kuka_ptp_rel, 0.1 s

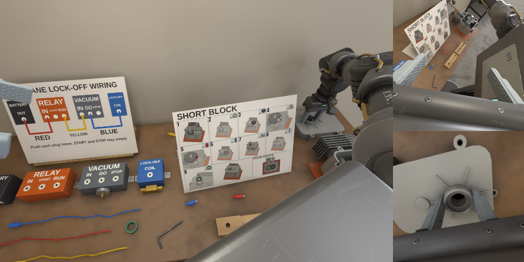R joints 76 63 -115 34 -61 26 90, 409 -760 52, 0 0 -100, 35 94 0, 48. L joints 96 39 -38 132 -65 35 -46, 331 68 544, -13 -81 -56, -97 -3 26, 110. Torso joints 792. Base. Camera 118 -36 683, 57 -30 -77, -47 -88 0

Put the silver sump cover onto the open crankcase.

R: PTP_REL {A1 0.04, A2 0.01, A3 0.02, A4 0.10, A5 -0.04, A6 -0.13, A7 0.02}
R: GRIP(37.8)
